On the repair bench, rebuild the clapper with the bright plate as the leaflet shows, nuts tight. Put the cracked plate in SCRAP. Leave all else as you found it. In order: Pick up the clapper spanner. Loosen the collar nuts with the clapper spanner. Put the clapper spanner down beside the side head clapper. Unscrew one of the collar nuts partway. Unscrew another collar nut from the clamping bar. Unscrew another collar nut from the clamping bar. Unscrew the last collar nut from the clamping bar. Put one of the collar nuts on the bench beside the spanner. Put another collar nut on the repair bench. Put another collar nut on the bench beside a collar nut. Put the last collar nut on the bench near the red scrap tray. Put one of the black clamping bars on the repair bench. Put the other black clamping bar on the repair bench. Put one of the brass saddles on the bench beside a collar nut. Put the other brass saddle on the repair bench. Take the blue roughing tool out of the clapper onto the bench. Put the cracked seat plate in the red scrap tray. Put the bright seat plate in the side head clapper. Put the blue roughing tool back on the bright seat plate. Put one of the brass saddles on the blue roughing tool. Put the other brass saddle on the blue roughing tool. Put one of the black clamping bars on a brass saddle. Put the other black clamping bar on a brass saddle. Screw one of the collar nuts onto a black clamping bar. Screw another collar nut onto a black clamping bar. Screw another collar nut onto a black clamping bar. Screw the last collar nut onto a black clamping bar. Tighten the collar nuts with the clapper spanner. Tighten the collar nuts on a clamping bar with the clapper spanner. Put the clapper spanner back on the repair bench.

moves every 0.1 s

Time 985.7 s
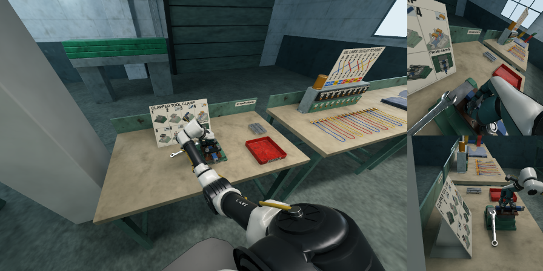C540 R502643400486598515572500570005t515532624i515561626m507544568r490540560l479540555e517618302

R499498501495440492500
R498498501496440490500m500500497r500501498l500500498
R497498500499441488500
R497498499501441487500m500500497r500501498l500501498
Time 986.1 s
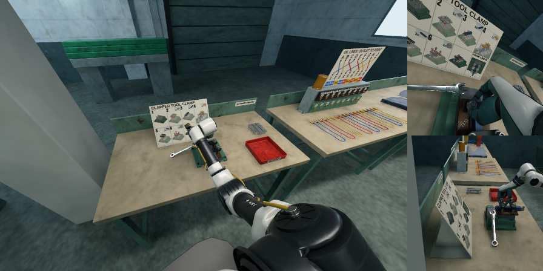C540 R501643400494600500499500600005t515532624i515560626m507544565r490541558l479541552e529619303

R497498498504440487500
R497498497506440488500
R498499496508441490500i503482494m500501499r499502499
R499499496508443493500
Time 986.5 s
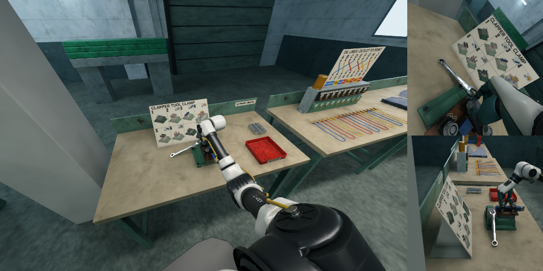C540 R501643400508599509428500569006t515532625i515560626m507545563r490541556l478541551e538616307

R500499496508443495500
R501499497507444498500
R502498498506448499500
R502498499503456500500
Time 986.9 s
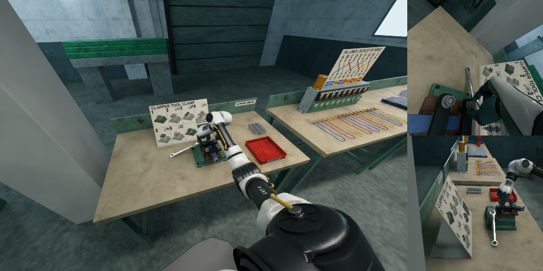C540 R501643400501597523400501502006t516531625i515560626m507545563r490543556l478541551e541608315

R502499499501463500500
R501499500500467500500
R501498499500474500500
R500498498500486500500
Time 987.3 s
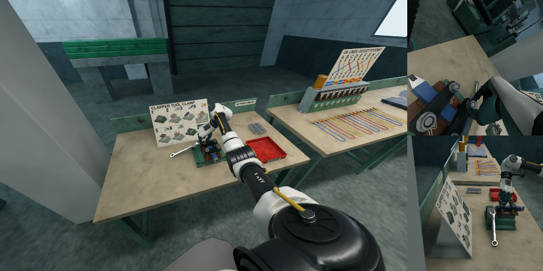C540 R501643400490597522409500457006t517531625i515560626m507545563r490543556l478541551e534595324

hold
hold
R500499498500506499500t499512496i502487495
R499499499500512499500t500504499i501496499
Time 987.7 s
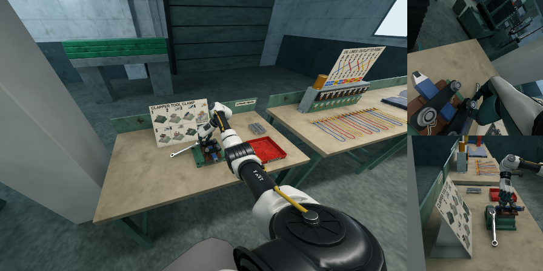C540 R501643400490597522410500456006t517531625i515560626m507545563r490543556l478541551e534594324

R499499499500524499500t500499500i500501500
R499498498500533500500t501497500i500503500
R498499498499541500500t500495500i499505500
R498498499497547501500t499493500i499509499m500498503r500500503l500500503
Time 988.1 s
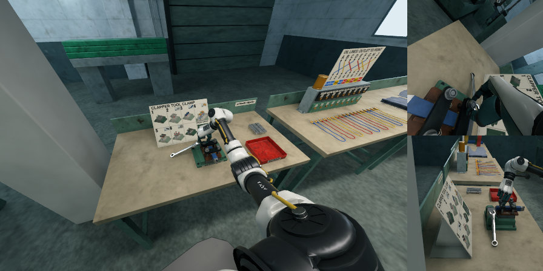C540 R501643400500597523400501494012t517528625i515564626m507545563r490543556l478541551e541607316

R497498500495553501500t498497500m500499504r500499504l500499503
R498498500493555503500t499500500i500503500m499499507r500498507l501498506
R498498500492557505500i500499500m499500506r500499504l500499503
R500498501493557508500m500500506r500500504l500500503
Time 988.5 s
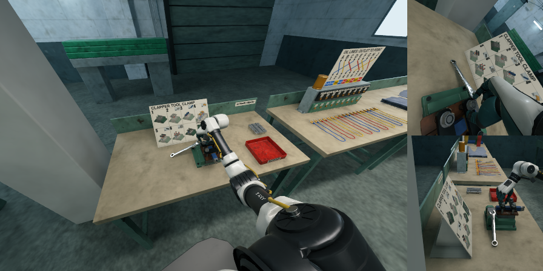C540 R501643400508599510422500562016t516525625i515570626m506544569r490541562l478540556e539615308

R501499500493558510500t499501500m500499504r500500502l500500502
R502499500495558512500t499500500m500500502r500500502
R502499499497558512500i500499500m500500502r500500502
R502499498499558512500l501500501
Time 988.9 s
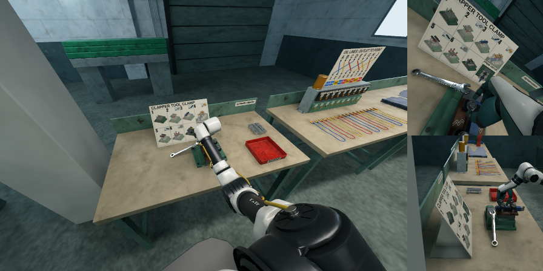C540 R501643400495600500488499599015t515526625i515569626m506543573r490541565l478540558e531619303

R501499496501558512500r500499501
R501499496504558510500
R500499496505558507500l500499501
R499499496504558504500
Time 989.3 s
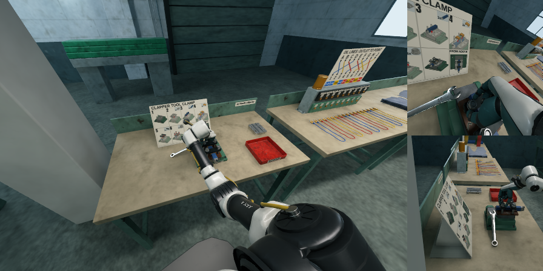C540 R502643400484598513562500579015t515526625i515568626m507543574r490540566l479539559e520619301

R497498496503553502500
R498498497502535500500
hold
hold
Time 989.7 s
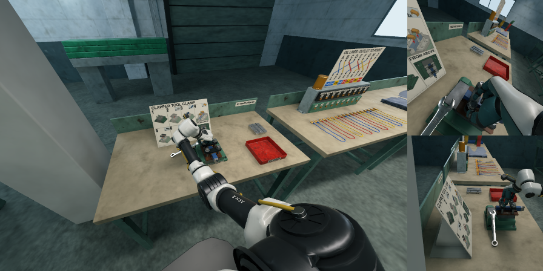C540 R502643399491597523592499540015t515526625i515568626m507543574r490540566l478539560e511613304

hold
R500498498500500500500t500502500i500498500
Rt500506500i500494500
hold
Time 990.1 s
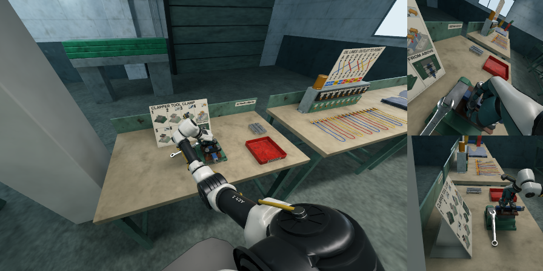C540 R501643399491597522592499539012t515528625i515566626m507543574r490540566l478539560e510613304

Rt500506500i501494500
Rt500505500
Rt500503500i500499500
Rt501506498i501492498m500500499l501500499
Rt501512496i502486496m500500497r500500497l501500497
Rt501516494i503482494
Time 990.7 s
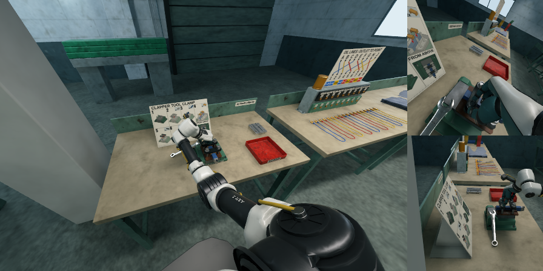C540 R501643399491597522592499540005t515533625i515562626m507543573r490540565l479539559e510613304

R500498499499486500500m500500497r500500497l501500497
R500498500497464499500t501517495i503482494m500500497r500500497l501501497
R501498501496447497500t502516495m500500497
R500498501495442495500m500500497r500500497l500500498
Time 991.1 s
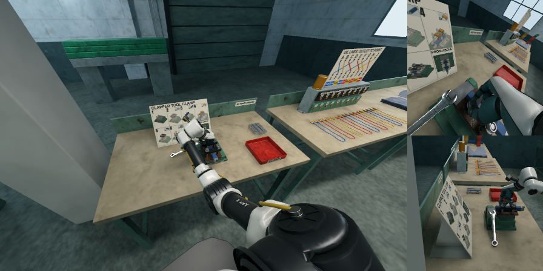C540 R502643400486598516576500565004t515533624i516562626m507543570r490540562l479539555e518618301

R499498501496441492500m500500497r500501497l500500498
R497498501497441489500
R497498500499440487500m500500497r500501498l500501498
R496498499501440486500
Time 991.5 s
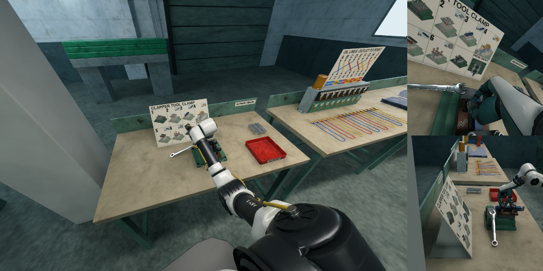C540 R501643400494600500497499600004t515533624i516561626m507544566r490541558l479540553e529620303

R496498498503441487500
R497498497506441488500m500501498r500501499l500501499
R498499497508442491500
R499499496508442493500
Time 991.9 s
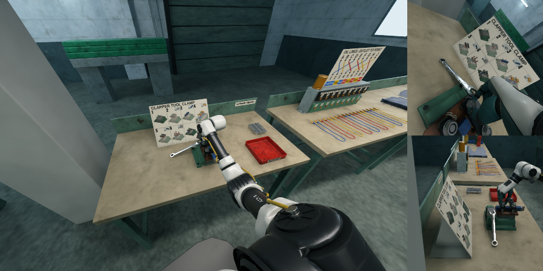C540 R501643400509599509426500567005t515532625i516561626m507544563r490541557l478541551e538616307

R500499496508444496500t503517494i502484494r499501499l500501499
R500499497507445498500
R501498497505449500500
R501498498503456500500
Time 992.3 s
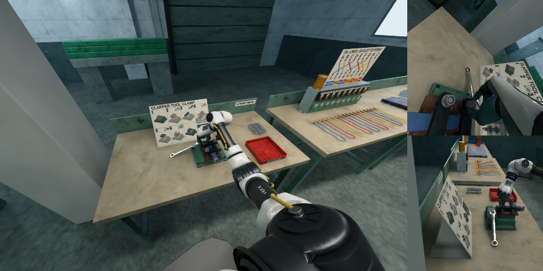C540 R501643400502597522400501508006t516532625i516560626m507545563r490542556l478542551e541608315

R501498498501464500500
R500498499500467500500
R500498498500476500500
R499498498500487500500
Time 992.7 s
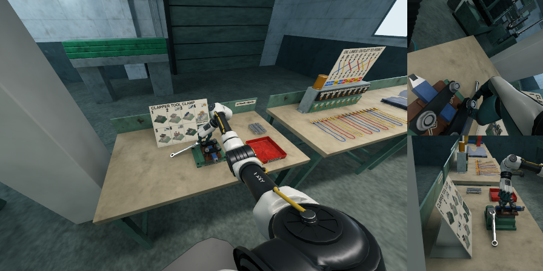C540 R501643400490597521410500457006t517532624i516560625m507545563r490542556l478542551e534595324

hold
hold
R500498497501501500500t499517495i502485495r500501500
R499498498501505500500t500508498i501493498
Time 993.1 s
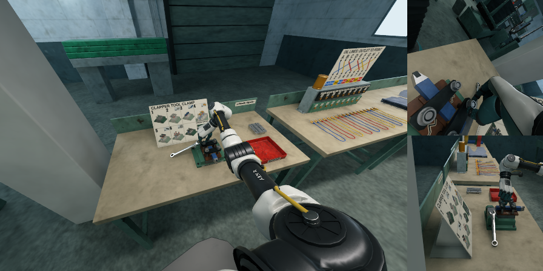C540 R501643400490597521411500454006t517532625i516560625m507545563r490542556l478542551e533594325

R499498498500511500500t501500500i500501500r500499500
R499498498500524500500t501498500i500502500r500499500
R499499498500535500500t501496500i500504500
R498499497499542500500t500494500i500506500m500500502r500499502l500499502
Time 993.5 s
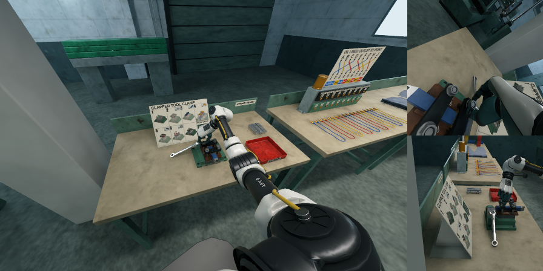C540 R501643399496597523402501481010t517529625i516563626m507545563r490542556l478542550e540604318

R498498499497548500500t498496500m500500504r500499503l500499503
R497498500495553501500m500499504r500499507l501498506
R497498501493556503500t498500500m499499508l501499503
R499498501492557506500m499499507
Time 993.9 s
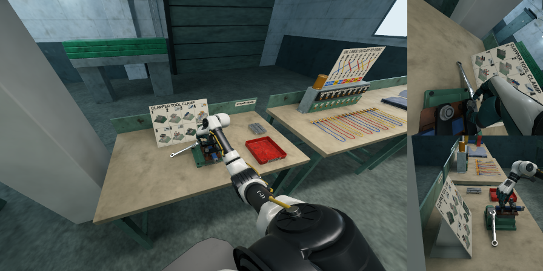C540 R501643400508599514412501548016t516525625i516568626m507543569r490540562l478540556e540614309

R501498501492557508500r500500502l500500502
R502498500493558510500r500500502
R502498499495558512500m500501501r500500502
R502499498497558513500i499499500r500500502l500500502
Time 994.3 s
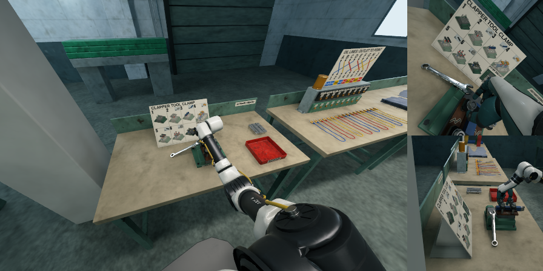C540 R501643400499600500471500596016t515525625i516568626m506543573r490540565l478540557e533619304

R502500498500558512500
R501499497502558511500
R500499497504557509500l501499501
R500499496504558507500
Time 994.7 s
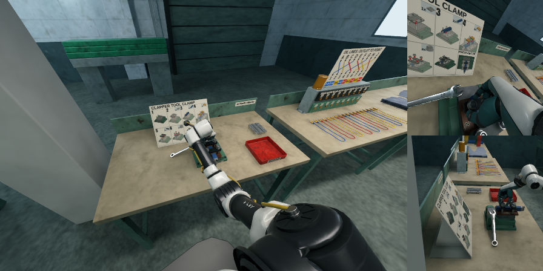C540 R501643400485598509547500588016t515525625i515568626m506544574r490540566l478540559e523620301

R499499496504558504500
R498498496504552502500
R498498497502532500500
hold
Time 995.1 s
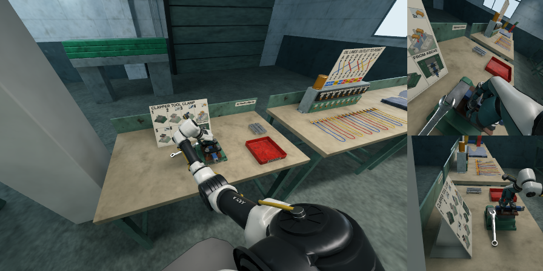C540 R501643399490597522591500541016t515525625i515568626m506544574r490540566l479539560e511613304

hold
R500498498500500500500
hold
Rt500504500i500496500
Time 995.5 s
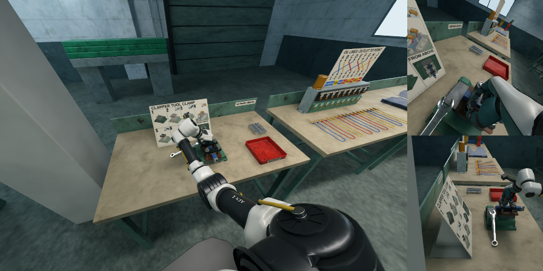C540 R501643399491597523592500540016t515525625i515568626m506544574r490540566l479539560e510613304

Rt500507500i501493500
hold
Rt500506499i500497499
Rt500506499i500498499
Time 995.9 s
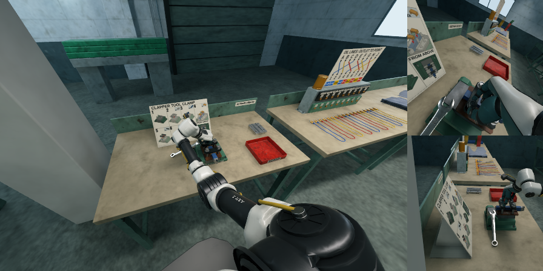C540 R501643399491597522592500540007t515532625i515564626m506544574r490540566l479539560e510613304

Rt500501499i500496499
Rt500507498i501490498m500500499r500500499l500500499
Rt501512496i503484495m500500497r500500497l500500497
Rt501516495i503481494l501500497
R500499499499484499500m500500497r500500497
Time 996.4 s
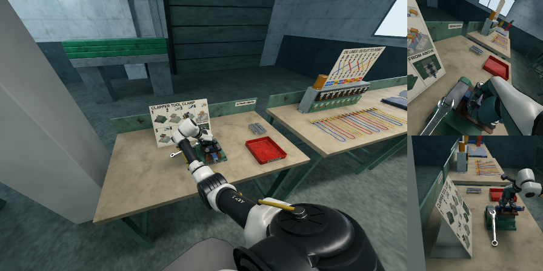C540 R501643399491597522591500540005t515533624i516562626m506544571r490540564l479539557e510613304

R501498500497462498500m500500497r500500497l501501497
R501498500496446497500m500500497
R500498501495442495500m500500497r500500497l500500498
R499498501495441492500m500500497r500500497l500500498
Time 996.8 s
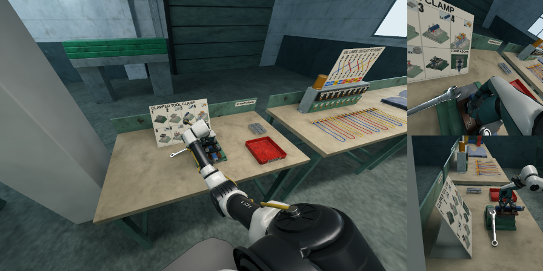C540 R501643400486599507544500590005t515533624i515562626m506544568r490540560l479540554e521620301

R498498501497441489500
R497498500499441487500i503483494m500500497r500501497l500501498
R497498499501440486500
R497498498504441487500m500500497
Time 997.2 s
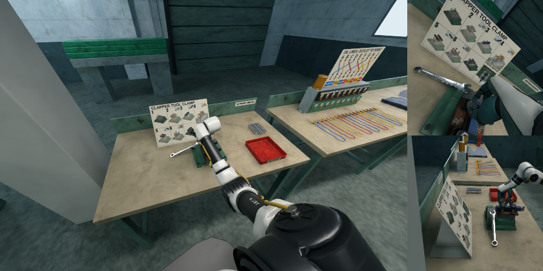C540 R501643400502600500466500594005t515533624i515561626m506544565r490541557l479540552e532619304

R497498497506441489500
R498499496508441491500m500501498r500501499l500501499
R499499496509442493500
R500498496508444496500
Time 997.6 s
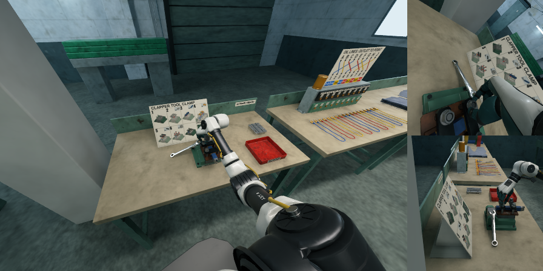C540 R501643400508598517409501542006t515532624i516561625m506545562r490542556l478541551e540615309

R501499497506445498500t502516495r499502499
R501499498504449500500
R501499499503457501500
R501499499501464501500
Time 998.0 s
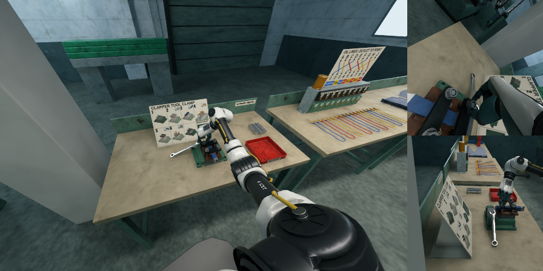C540 R501643400495597523402500479006t516532624i516561625m506545562r490543556l478542551e540605318

R500498499500467500500
R499498498500477500500
R499498498
hold
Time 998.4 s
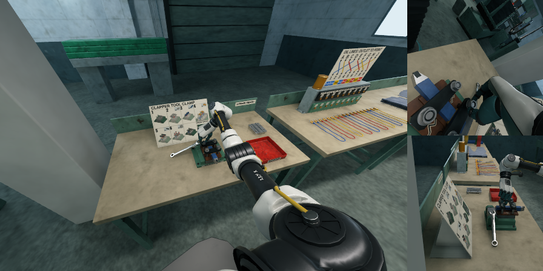C540 R501643399489597521411500454006t516532625i516561625m506545562r490543556l478542551e534594325

hold
Rt501514496i502487496
Rt500506499i501495499
Rt500499500i500501500
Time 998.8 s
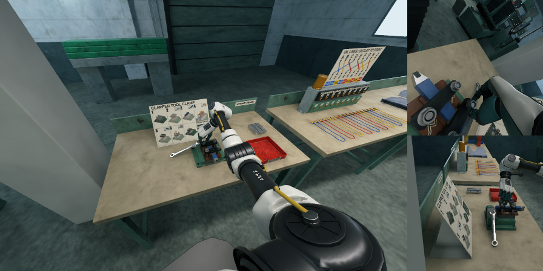C540 R501643400489597521411500454007t516531625i516561626m506545562r490543556l478542551e533593325

Rt500497500i499503500
Rt500496500i499505500
Rt500493500i500508500m500499504r500498504l500499503
Ri500506500m500500505r500499503
